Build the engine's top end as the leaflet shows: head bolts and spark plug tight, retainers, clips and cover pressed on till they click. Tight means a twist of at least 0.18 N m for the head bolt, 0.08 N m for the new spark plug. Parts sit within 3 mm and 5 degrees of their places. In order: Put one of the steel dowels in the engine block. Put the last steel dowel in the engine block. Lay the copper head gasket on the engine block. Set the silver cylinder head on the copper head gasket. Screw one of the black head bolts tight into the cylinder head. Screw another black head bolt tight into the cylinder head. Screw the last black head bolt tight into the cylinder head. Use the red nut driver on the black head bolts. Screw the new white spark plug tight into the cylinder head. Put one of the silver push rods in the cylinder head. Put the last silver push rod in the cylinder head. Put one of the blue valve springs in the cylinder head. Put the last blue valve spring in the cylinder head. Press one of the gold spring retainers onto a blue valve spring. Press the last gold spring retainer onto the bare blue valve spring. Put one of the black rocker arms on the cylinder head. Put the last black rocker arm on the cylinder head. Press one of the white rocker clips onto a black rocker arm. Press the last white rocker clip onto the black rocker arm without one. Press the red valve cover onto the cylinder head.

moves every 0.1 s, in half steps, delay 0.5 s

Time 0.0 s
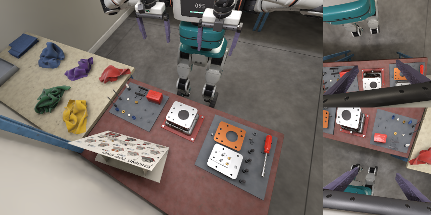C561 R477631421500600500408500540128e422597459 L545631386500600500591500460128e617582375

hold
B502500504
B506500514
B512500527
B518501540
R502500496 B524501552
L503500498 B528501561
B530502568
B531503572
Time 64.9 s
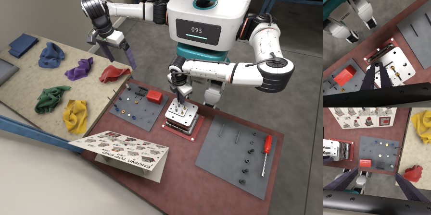C561 R435631384500600500413500549128e410595448 L503678352500600500572499430015e569596320

hold
L500500500
hold
hold
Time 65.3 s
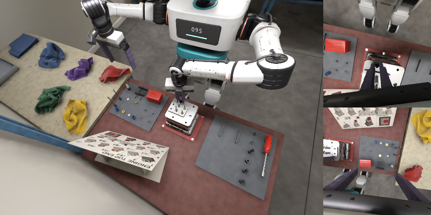C561 R435631384500600500413500549128e410595448 L503679352500600500600500490015e569594321

hold
hold
L500500500500550500500
L500500500500600500500
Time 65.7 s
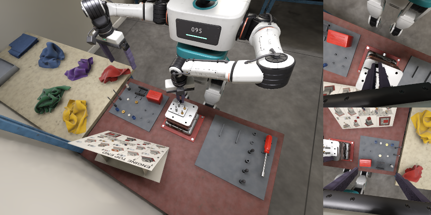C561 R435631384500600500413500549128e410595448 L503679352500600500600500502009e569594321

L500500500500616500500e502514496
L500500500500618500500
L500500500500618500500
L500500500500618500500e499510498
L500500500500618500500
L498500501500618500500
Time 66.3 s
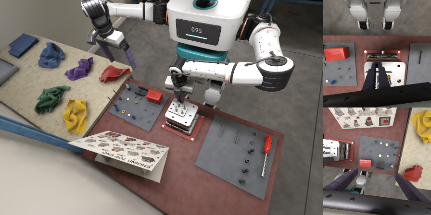C561 R435631384500600500413500549128e410595448 L503679352500600500584500445009e569596320

L498500501500618500500e499510498
L498500501500618500500
L498500501500618500500
L498500501500616500500e497510500
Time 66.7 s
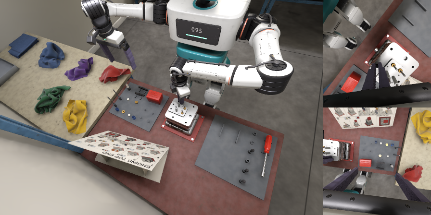C561 R435631384500600500413500549128e410595448 L503679352500600500509500400009e570599320

L500500503500616500500
L500500503500618500500
L500500503500618500500e502506499
L500500503500618500500
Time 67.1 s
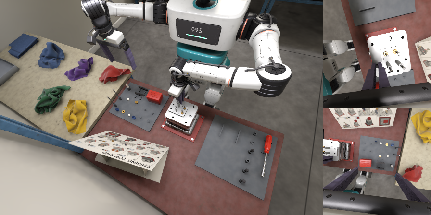C561 R435631384500600500413500549128e410595448 L503680351500600500428500431009e570602319

L500500503500618500500
L501500502502614499500e502506499
L501500502502586499500
L501500502500552500515
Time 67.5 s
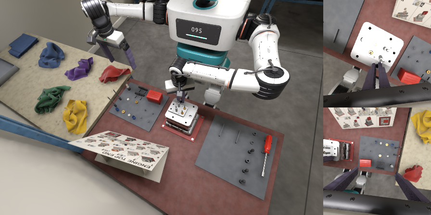C561 R435631384500600500413500549128e410595448 L503680351500600500401500513009e570604319

L501500502500524500506
hold
hold
hold
